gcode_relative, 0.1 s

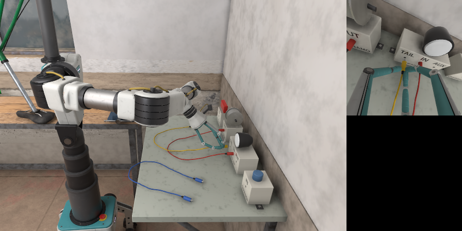R 692 -121 50, 66 -21 -73, -30 -95 0, 6, tips 0 -14 198, 7 4 199, -1 5 197. Base. Camera 384 -1027 696, 8 88 -47, 100 -9 1

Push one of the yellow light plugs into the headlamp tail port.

G91 G1 X1.8 Y0.1 Z-0.1 A0.0 B0.0 C0.0 S2.4
